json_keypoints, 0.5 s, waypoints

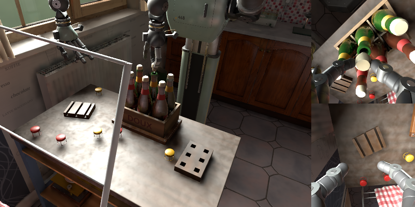R 554 -402 269, 0 5 -100, -1 100 5, 45, tips 0 -32 145, 23 103 129, 0 31 146, -23 102 129. L 432 -38 293, -2 -2 -100, 71 70 -3, 21, tips 0 20 144, 23 -79 145, 0 -18 146, -23 -78 145. Base. Camera 1217 378 702, -73 -37 -57, -48 87 5
{"right": {"points": [554.0, -407.8, 388.9, 553.9, -434.6, 267.5, 553.2, -369.5, 270.6], "thumb": [0.0, -32.3, 145.0], "index": [23.0, 102.7, 129.0], "middle": [0.0, 30.5, 146.3], "ring": [-23.0, 102.3, 129.2]}, "left": {"points": [434.3, -35.9, 412.7, 446.8, -23.7, 292.2, 417.6, -52.7, 293.3], "thumb": [0.0, 20.4, 144.2], "index": [23.0, -79.2, 144.9], "middle": [0.0, -18.5, 145.9], "ring": [-23.0, -77.5, 145.4]}, "base": [0.0, 0.0, 0.000]}

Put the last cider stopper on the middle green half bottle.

{"right": {"points": [554.3, -407.8, 388.8, 554.2, -435.0, 267.3, 553.4, -369.2, 270.5], "thumb": [0.0, -32.7, 145.1], "index": [23.0, 103.1, 128.2], "middle": [0.0, 30.8, 146.4], "ring": [-23.0, 102.4, 129.2]}, "left": {"points": [434.8, -35.2, 388.7, 442.1, -28.0, 268.4, 423.3, -46.7, 269.1], "thumb": [0.0, 11.8, 141.4], "index": [23.0, -79.5, 144.7], "middle": [0.0, -7.2, 142.3], "ring": [-23.0, -78.2, 145.0]}, "base": [0.1, -0.2, 0.000]}
